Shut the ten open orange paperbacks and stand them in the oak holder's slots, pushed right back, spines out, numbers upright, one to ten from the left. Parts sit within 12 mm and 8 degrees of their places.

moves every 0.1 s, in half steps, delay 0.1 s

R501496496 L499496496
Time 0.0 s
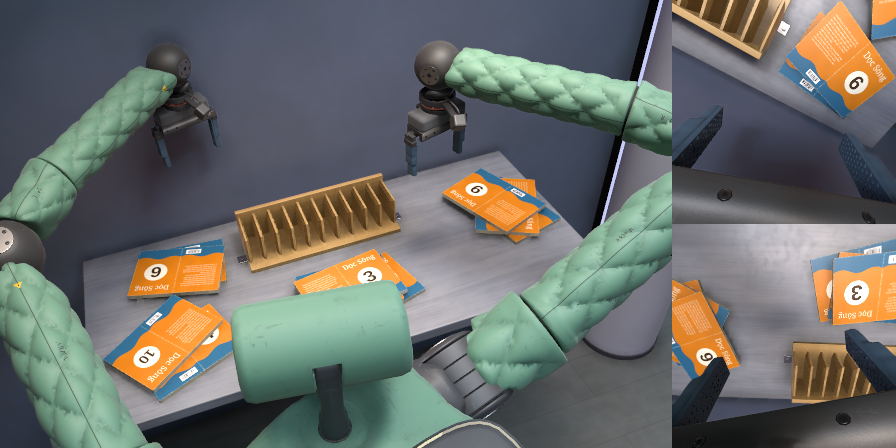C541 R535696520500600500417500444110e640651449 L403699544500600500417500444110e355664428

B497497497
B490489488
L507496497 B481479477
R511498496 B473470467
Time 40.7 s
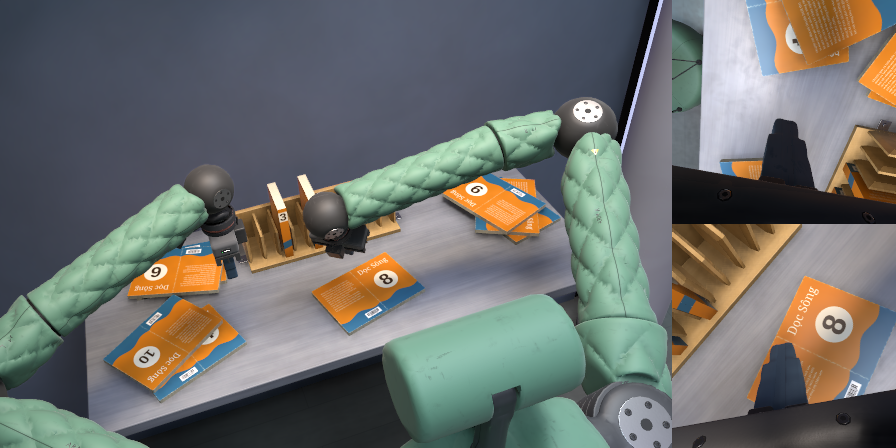C541 R489739501517589542592501461000e602669499 L430724473501600500468500595000e349691379

R525512458465576528500e547552510 L504498499501502503500
R523510457473578531500e557550507 L518504510501510503500
R524510460480580527500e559538501 L537512523499524504500
R525510464489582520500e546522496 L563526545498544506500
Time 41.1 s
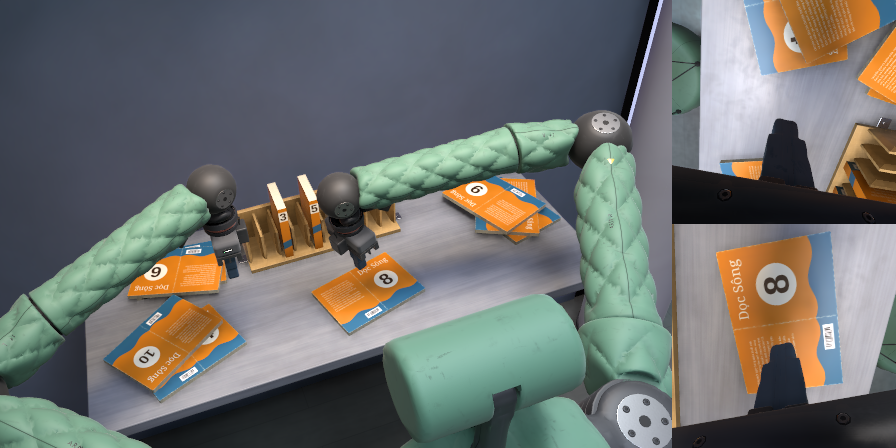C541 R494742492512599509556501417000e613677501 L431725474500600501471499596000e349691381

R527510463495586513500e536510493 L586538563499562508500
R527508465498586506500e525500494 L601544575501572511500
R529508464499586502500e522494493 L608546579502576511500
R529508464500584500500e520490492 L608546579505576510500
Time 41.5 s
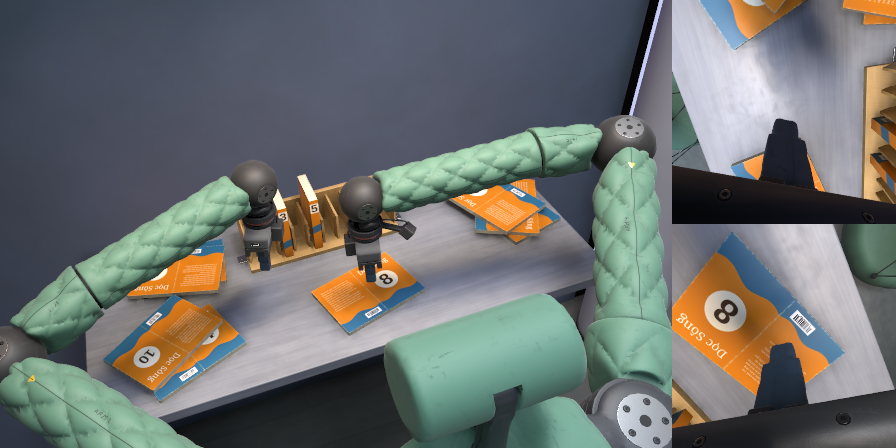C541 R499744484503600500497500400000e622678499 L447732487494600501513500599000e359692401

R530508462500586500500 L610546580505578510500
R529508465500582500500 L604542578508574509500e578522599
R526508469500576500500 L596540573508568507500e575520585
R520506473500560500500 L574530555507552504500
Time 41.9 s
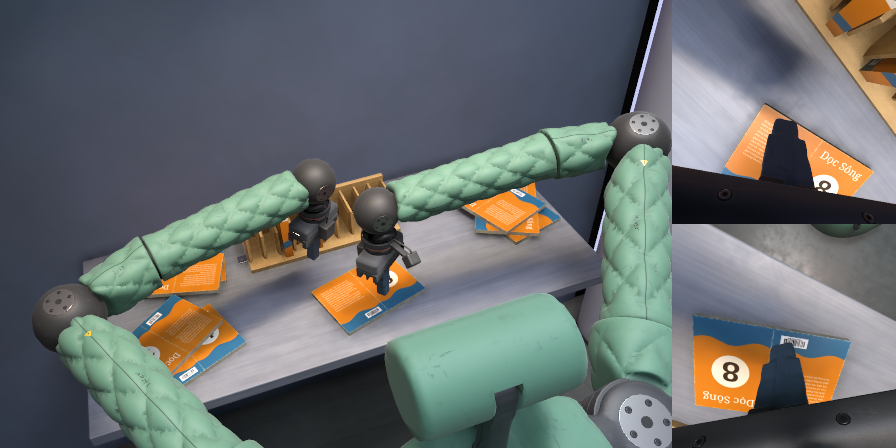C541 R505746478503600498446500416000e627675496 L468741502489599507558501581000e375695424

R512502483498538499500 L546518533506534502500
R504500489498520499500 L520508515
L503500503503504499500
R499496497
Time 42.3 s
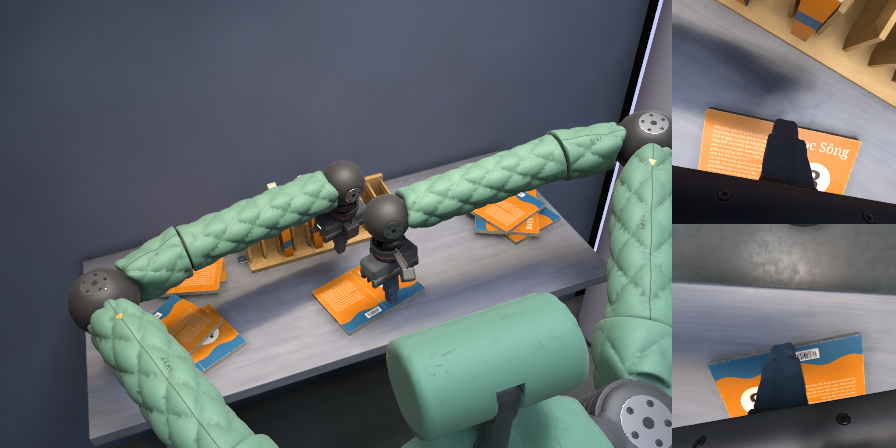C541 R509748473502600497417500444000e630674495 L482748513490598515583500556000e384697433

hold
L501496498500500500500
hold
R497498497 L499496497
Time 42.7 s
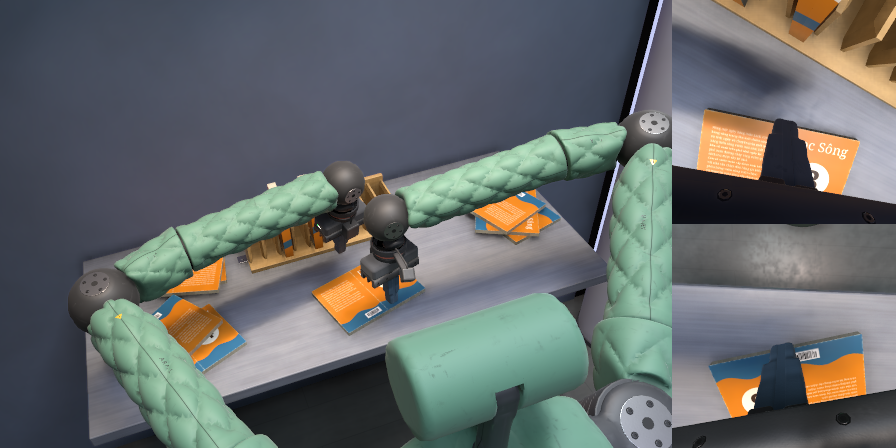C541 R509748473502600497417500444000e630674495 L482748513490598515583500556000e384697433

hold
hold
hold
R495514502502500501500 L499514497
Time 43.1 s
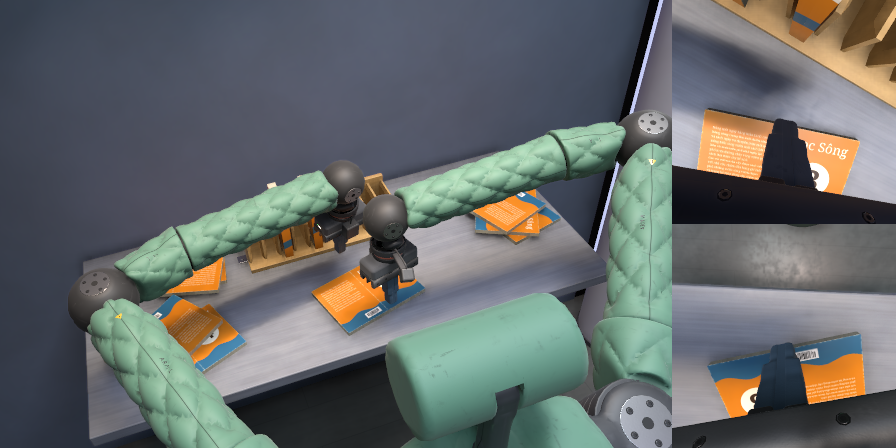C541 R508748473502600497417500444000e630674495 L482748513490598515583500556000e384697433

R494532506 L497534497
R494548506e483526513 L496550499
R494554504e483528513 L496554499498500499500
R496550501 L499550497
